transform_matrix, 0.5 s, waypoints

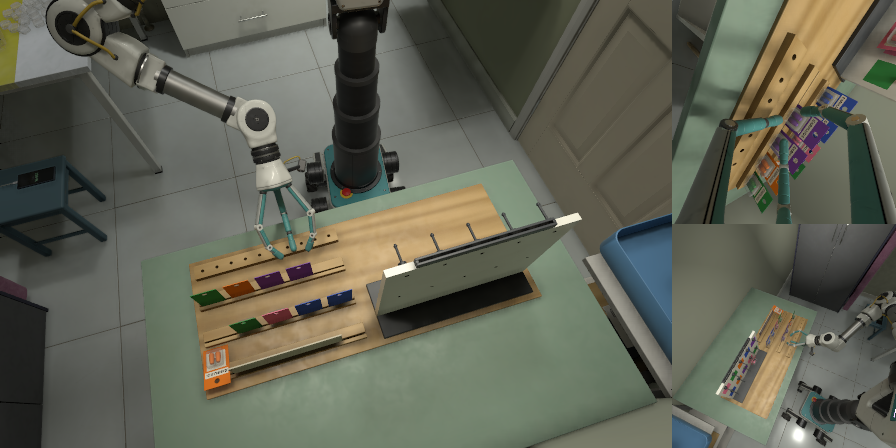R 482 -226 53, 74 12 -67, 66 10 75, 40, tips 0 -9 200, 31 17 200, -31 17 200. Base. Camera 851 -149 889, -44 3 -90, 13 99 -4
matrix: -0.158 0.658 0.736 0.482 0.987 0.105 0.118 -0.226 0.000 0.746 -0.666 0.053; gripper: 0.040; thumb: 0.000 -0.009 0.200; index: 0.031 0.017 0.200; middle: -0.031 0.017 0.200
base: 0.000 0.000 0.000

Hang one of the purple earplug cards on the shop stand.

matrix: -0.165 0.662 0.731 0.517 0.986 0.108 0.126 -0.221 0.004 0.741 -0.671 0.040; middle: -0.031 0.018 0.200
